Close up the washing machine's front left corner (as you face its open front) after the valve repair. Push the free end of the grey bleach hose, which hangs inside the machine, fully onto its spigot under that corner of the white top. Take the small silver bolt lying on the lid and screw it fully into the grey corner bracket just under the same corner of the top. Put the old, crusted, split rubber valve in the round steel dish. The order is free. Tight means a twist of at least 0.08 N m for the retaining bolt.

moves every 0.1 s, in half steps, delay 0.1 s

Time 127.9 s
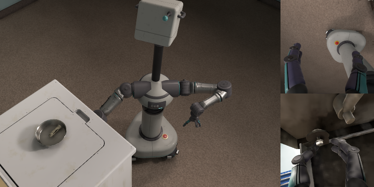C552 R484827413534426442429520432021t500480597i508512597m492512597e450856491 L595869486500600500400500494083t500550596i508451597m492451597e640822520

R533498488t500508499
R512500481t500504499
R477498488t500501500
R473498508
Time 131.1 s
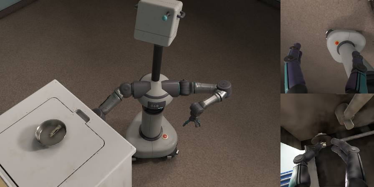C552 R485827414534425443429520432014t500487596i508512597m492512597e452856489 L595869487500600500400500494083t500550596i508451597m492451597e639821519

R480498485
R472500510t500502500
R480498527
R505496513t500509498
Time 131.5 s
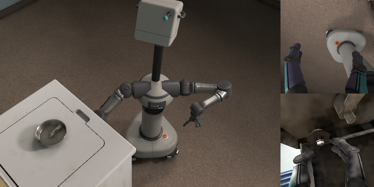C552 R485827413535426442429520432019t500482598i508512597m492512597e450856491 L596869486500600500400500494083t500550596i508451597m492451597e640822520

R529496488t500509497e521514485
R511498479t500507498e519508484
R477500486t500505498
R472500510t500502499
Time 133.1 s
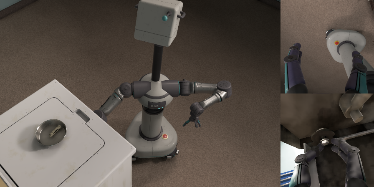C552 R486827412534426442430520432013t500487596i508512597m492512597e452855488 L595869486500600500400500494083t500550596i508451597m492451597e640821520

R479498526e477504523
R505494515e495506507
R532498490t500512496
R532500485
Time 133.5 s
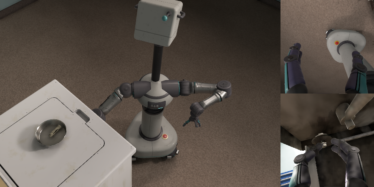C552 R486826414534425443429520432012t500488595i508512597m492512597e452857489 L595869487500600500400500494083t500550596i508451597m492451597e639821519

hold
Rt500496502
Rt500493503
Rt500493502i500502500m500502500
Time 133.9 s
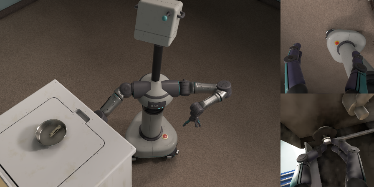C552 R489827412534426442430520432008t500492594i508512597m492512597e453857488 L595869487500600500400500494083t500550596i508451597m492451597e640822520

hold
Rt500496501
Rt500494501
Rt500492501
Rt500492501
Rt500492501
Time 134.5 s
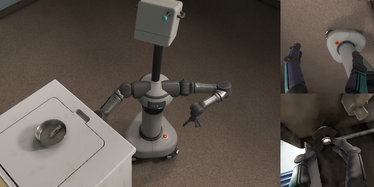C552 R488827412534426442430521432017t500486596i508514597m492514597e453857488 L595869486500600500400500494083t500550596i508451597m492451597e640822520

hold
Rt500494502
Rt500495502
Rt500497502
Rt500498502
Rt500499501
R501500498t500500501
R484500491t500500499
R469500491t500500498
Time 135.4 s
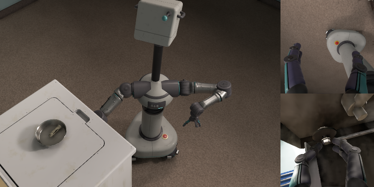C552 R487827412534426442430520432017t500486597i508514597m492514597e453856488 L595869487500600500400500494083t500550596i508451597m492451597e640822520

R472500510
R483498525t500505498
R507496514t500512496
R532498490t500515495
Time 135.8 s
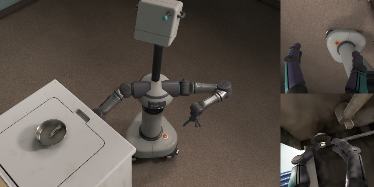C552 R485827414534426442429520432017t500486595i508514597m492514597e450856491 L595869487500600500400500494083t500550596i508451597m492451597e639821519

R513500479t500513496
R477500486t500509498
R470498509t500503501
R480494527t500495503
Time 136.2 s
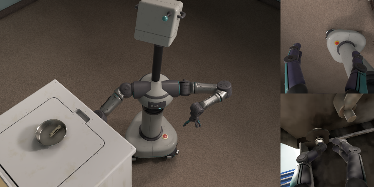C552 R485828411535427442430521432009t500493595i508514597m492514597e452855489 L596869486500600500400500494083t500550596i508451597m492451597e640822520

R502492520t500489503e494510510
R498496506498500499500t500483503
R490498504t500482503 L500498504
R494494504
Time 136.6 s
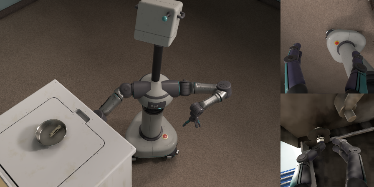C552 R485828412535427441429521433015t500487596i508514597m492514597e451857490 L595869486500600500400500494083t500550596i508451597m492451597e639822520

R500490504
R500490504t500491502
Rt500489502
R501494503t500487501
R499494502t500486501
R501494503t500486501
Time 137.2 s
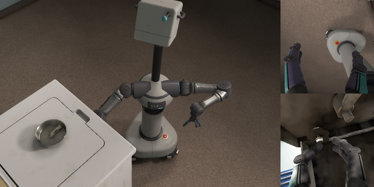C552 R485829412535427441429521432019t500484596i508514597m492514597e451857489 L595869486500600500400500494083t500550596i508451597m492451597e640822520

R509494504499500497500t500488501
R516496502497498497500t500494500
R514490502
R510486502
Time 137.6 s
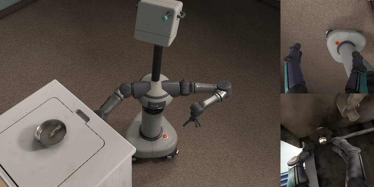C552 R487827412534425443430521431032t500471597i508514597m492514597e452857489 L595869487500600500400500494083t500550596i508451597m492451597e640822520

hold
Rt500495499
Rt500492499
Rt500490499
R500494500t500489498
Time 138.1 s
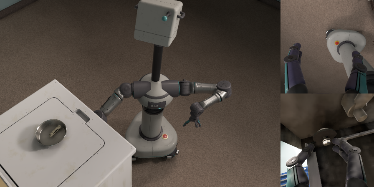C552 R488826413534425443430520431032t500471596i508514597m492514597e452857489 L595869486500600500400500494083t500550596i508451597m492451597e640822520

R487494495t500488498
R475496492t500487498
R475498507t500490498
R486498524t500495498
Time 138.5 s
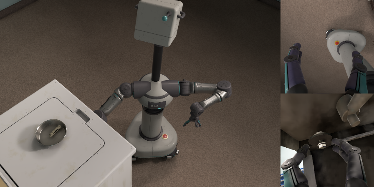C552 R484826412534425443430520431043t500459594i508514597m492514597e451855489 L595869487500600500400500494083t500550596i508451597m492451597e640822520

R512500512
R532500490
R512500481
R482500486
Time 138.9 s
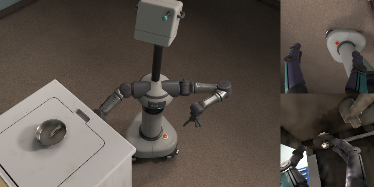C552 R487826413534425443430521431047t500456592i508514597m492514597e452856488 L595869486500600500400500494083t500550596i508451597m492451597e640822520

R475498507t500498500
R486500524
R512500512
R532498490
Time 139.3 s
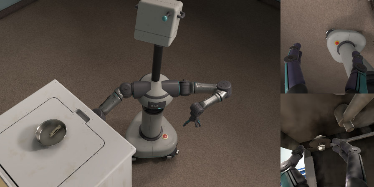C552 R484826414534425443430521431049t500454592i508514597m492514597e450855490 L595869487500600500400500494083t500550596i508451597m492451597e640822520

R512498481
R481500488
R475500509
R487498525
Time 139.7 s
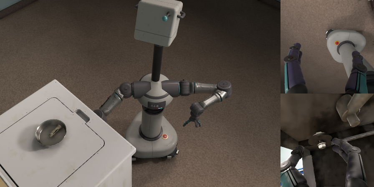C552 R484826412534425443430521431049t500453592i508514597m492514597e451854489 L595869486500600500400500494083t500550596i508451597m492451597e640822520

R514498512
R532500490
R510500480
R480500485
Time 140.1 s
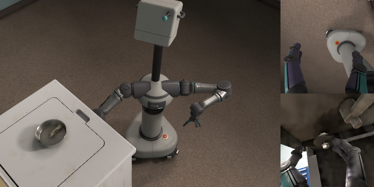C552 R487826413534425443430521431049t500453592i508514597m492514597e452855488 L595869486500600500400500494083t500550596i508451597m492451597e640822520

R475498507
R487498525e479506524
R514500512
R532500490
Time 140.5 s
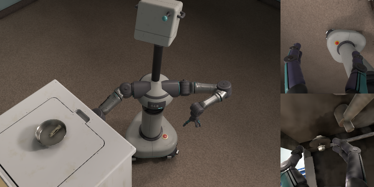C552 R484826415534425443430521431049t500453592i508514597m492514597e450855490 L595869487500600500400500494083t500550596i508451597m492451597e640822520

R512498481
R479498487
R475500509
R487500525t500499500
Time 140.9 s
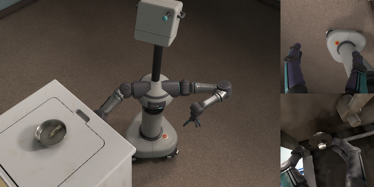C552 R484825412534425443430521431049t500453592i508514597m492514597e451855489 L595869486500600500400500494083t500550596i508451597m492451597e640822520

R512498512
R532498490
R512500481
R482500486
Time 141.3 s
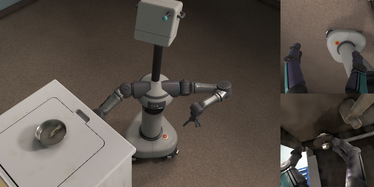C552 R487825413534425443430521431051t500452592i508515597m492514597e452855488 L595869486500600500400500494083t500550596i508451597m492451597e640822520

R475498507
R487498525
R514500512
R534500490e518512488
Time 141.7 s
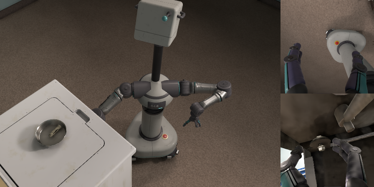C552 R484825415534425443430521431051t500452592i508514597m492514597e450854490 L595869487500600500400500494083t500550596i508451597m492451597e640822520

R526500489
R510498496
hold
hold
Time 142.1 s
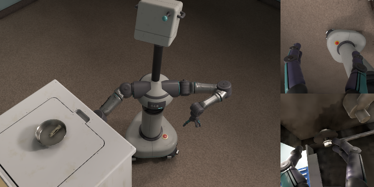C552 R488825413534425443430521431051t500452592i508514597m492514597e452856488 L595869486500600500400500494083t500550596i508451597m492451597e640822520

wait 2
R492502510
R486504518
R486504518
R487502516
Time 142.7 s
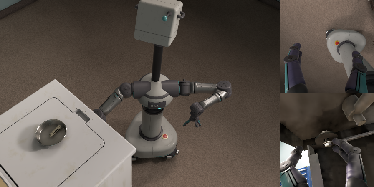C552 R486826415534425443430520431050t500452592i508514597m492514597e450855491 L595869487500600500400500494083t500550596i508451597m492451597e640822520

hold
R498498504
hold
R499500502
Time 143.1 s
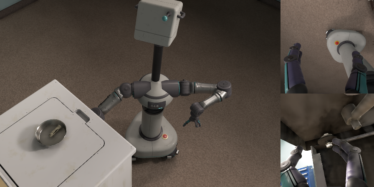C552 R485826417534425443430521431050t500452592i508514597m492514597e448855492 L595869487500600500400500494083t500550596i508451597m492451597e640822520

Rt500512503i500498500m500498500
Rt500519504
Rt500520503
Rt500517501
Rt500513500
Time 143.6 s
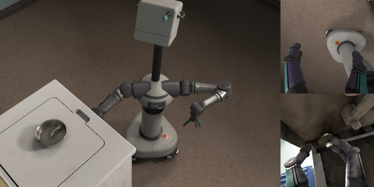C552 R485826417534425443430521431028t500473596i508512597m492512597e448855492 L595869487500600500400500494083t500550596i508451597m492451597e640822520

Rt500512500
Rt500509500
Rt500509497i500492497m500492497
R501498498t500501500i500500499m500501500
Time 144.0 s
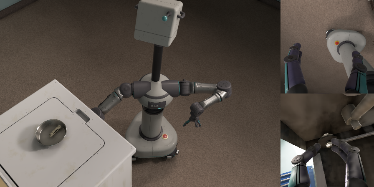C552 R485826417534425443430521431014t500485595i508511596m492511596e448855492 L595869487500600500400500494083t500550596i508451597m492451597e640822520

R504498495t500502500i500501500m500502500
R508500490t500504499i500497499m500497499
R510500487t500506498i500496499
R507500488t500506498
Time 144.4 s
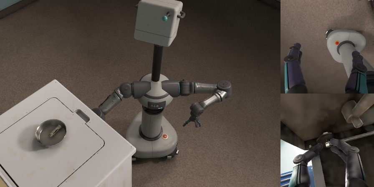C552 R486826415534425443430521431008t500489594i508509595m492508595e450855490 L595869487500600500400500494083t500550596i508451597m492451597e640822520

R505500493t500498502i500504502m500504502
R503498497i500505502
Rt500496503i500505502
Rt500498501
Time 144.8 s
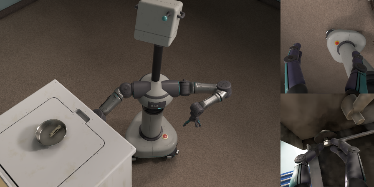C552 R487826414534425443430521431014t500487596i508513597m492511597e451855489 L595869487500600500400500494083t500550596i508451597m492451597e640822520

Ri500500499m500501500
R502500496i500499499
R504500491
R491498485
R477498488
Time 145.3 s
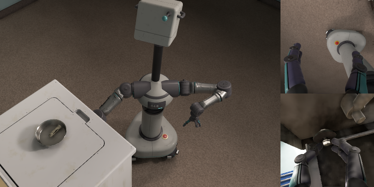C552 R487826412534425443430521431014t500487596i508513597m492512597e452855488 L595869486500600500400500494083t500550596i508451597m492451597e640822520

R474500505t500501499
R476498521t500506498
R494498526t500510498
R517498518t500512497
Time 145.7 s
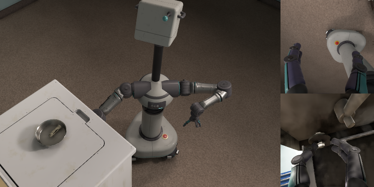C552 R483826414534425443430520431019t500481597i508513597m492512597e449854491 L595869487500600500400500494083t500550596i508451597m492451597e640822520

R525498497t500506499e512512492
R517498479t500501500
R497500477t500498501
R478500485
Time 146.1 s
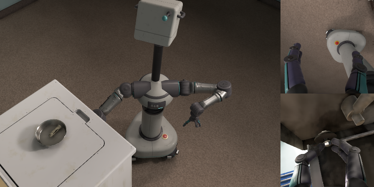C552 R487826413534425443430521431013t500488596i508513597m492512597e452856488 L595869487500600500400500494083t500550596i508451597m492451597e640822520

R473498502t500500499
R477496519
R494496526t500510498
R516498519t500512498
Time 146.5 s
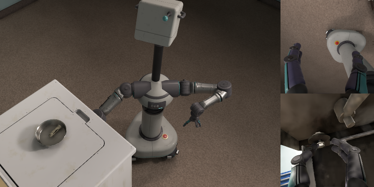C552 R483826414534425443430520432020t500481597i508513597m492512597e449855491 L595869487500600500400500494083t500550596i508451597m492451597e640822520

R525500497t500507499
R517500479t500501500
R497500477t500498500
R477498486
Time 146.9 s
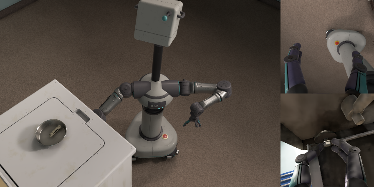C552 R487826412534425443430521431013t500488596i508513597m492512597e452855488 L595869486500600500400500494083t500550596i508451597m492451597e640822520

R472498504
R476496521
R494494526t500509498
R517496518t500510498
